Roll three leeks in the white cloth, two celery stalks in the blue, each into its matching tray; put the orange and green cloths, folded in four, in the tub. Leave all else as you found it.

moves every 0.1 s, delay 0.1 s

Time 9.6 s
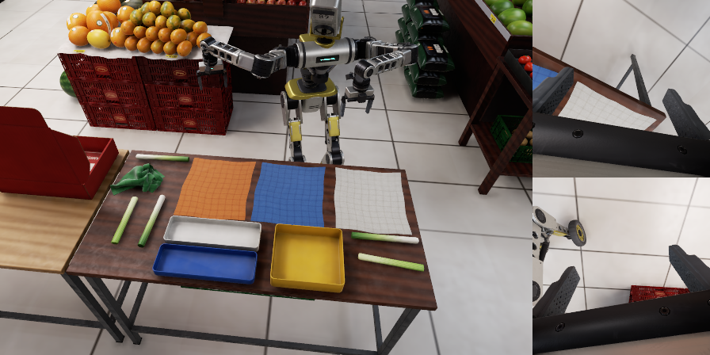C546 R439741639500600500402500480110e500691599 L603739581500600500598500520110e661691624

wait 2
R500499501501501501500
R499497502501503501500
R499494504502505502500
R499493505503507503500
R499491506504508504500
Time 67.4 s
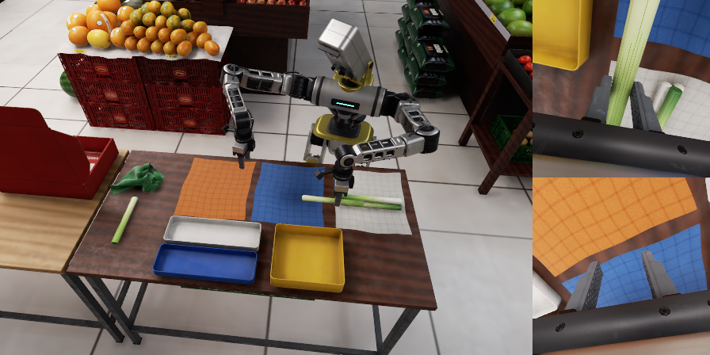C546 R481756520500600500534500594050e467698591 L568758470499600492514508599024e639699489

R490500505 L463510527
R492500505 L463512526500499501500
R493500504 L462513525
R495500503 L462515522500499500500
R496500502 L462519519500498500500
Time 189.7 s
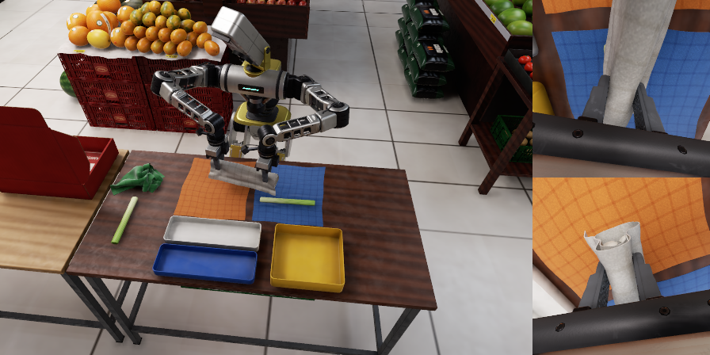C546 R456758516500600500533500594029e402691564 L505759499499600500533500594029e571702528

B515500519
B515500519
B514500519
B514501518
B513501516
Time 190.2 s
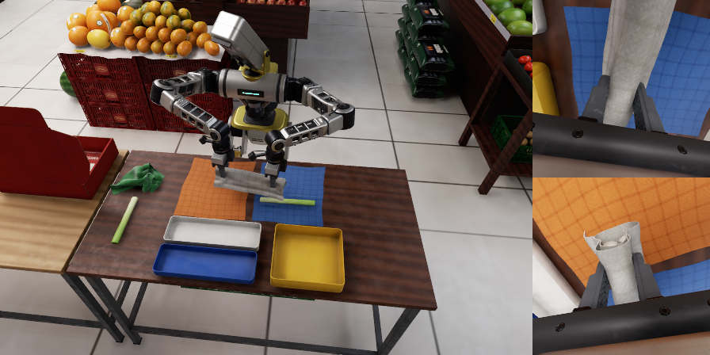C546 R462759506500600500526500597029e405691549 L512759492500600500526500597029e576702526

B513500515
B512500515
B511500514
B509500512
B508500511
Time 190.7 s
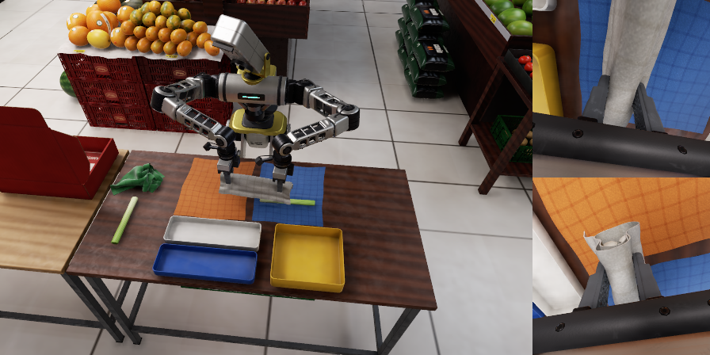C546 R468758498500600500521500598029e408691537 L518759487500600500521500598029e580702524

B508500510
B507500508
B506500507
B504500506
B503500505
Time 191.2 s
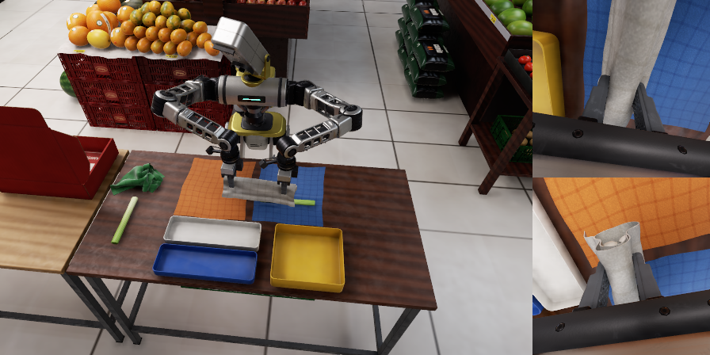C546 R471758493500600500517500599029e410691529 L522759484500600500517500599029e583702524

B502500503
hold
hold
hold
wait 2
R493500498 L493499499
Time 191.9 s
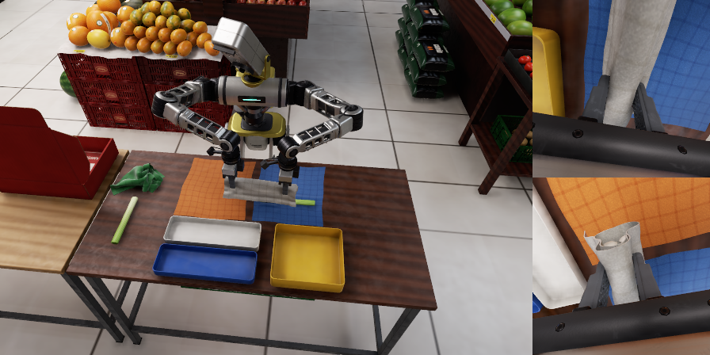C546 R472758492500600500517500599029e411691529 L523759484500600500517500599029e583702524

R485500497499499500500 L486500498500499500500
R478500495 L479500497499499500500
R475500493499499500500 L476500496499499500500
R474501492499499501500 L475501494499498500500
R474502491499499501500 L474502493
